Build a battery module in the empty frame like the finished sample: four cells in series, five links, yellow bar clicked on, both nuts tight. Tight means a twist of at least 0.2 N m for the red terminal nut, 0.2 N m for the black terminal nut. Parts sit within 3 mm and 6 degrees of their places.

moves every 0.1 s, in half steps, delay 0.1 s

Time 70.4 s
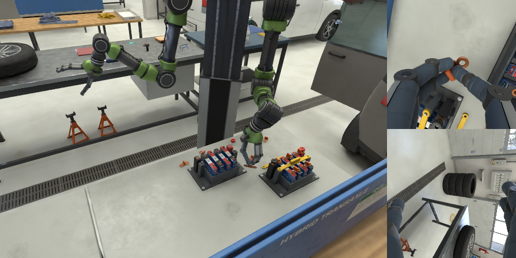C537 R359629516416547473455412485126t500425646i512574647m488574647e467636549 L560681439500595470427521565000t500509645i512494646m488491647e590637527

L378524564558418500500
L374526547540416497500
L388526529520428498500
L413524516509446499500
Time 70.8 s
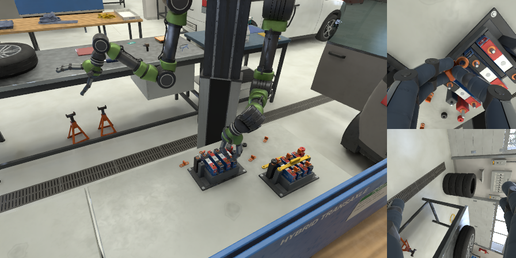C537 R359629516416547473455412485126t500425646i512574647m488574647e467636549 L541685449506600501405506531000t500509645i512494646m488491647e587637522

L449516509502468501500
L475510503
hold
hold
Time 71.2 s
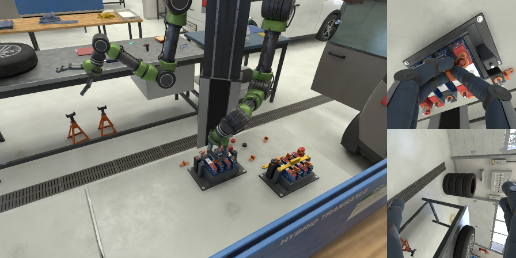C537 R359629516416547473455412485126t500425646i512574647m488574647e467636549 L532688451506600504401506513000t500509645i512494646m488491647e586637522

hold
hold
L501498503
hold
L502500505500498500500
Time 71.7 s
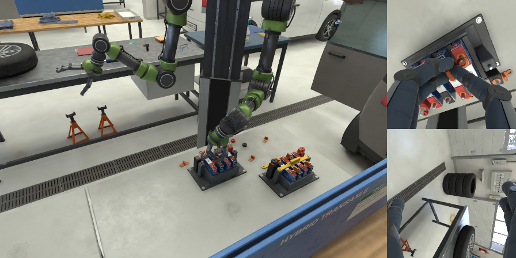C537 R359629516416547473455412485126t500425646i512574647m488574647e467636549 L532688450506600504401505513000t500509645i512494646m488491647e586637522

L503502508
L505506509
L503512508498498499500
L502518505
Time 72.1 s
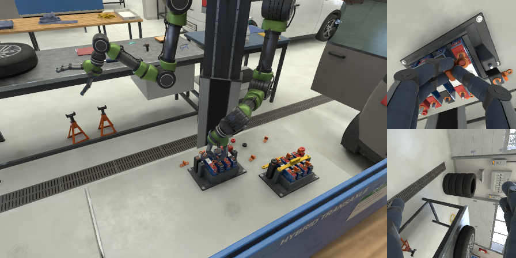C537 R359629516416547473455412485126t500425646i512574647m488574647e467636549 L532689451506600504401506512000t500509645i512494646m488491647e587637523

L503524503
L502526501
L502526501
L502522501
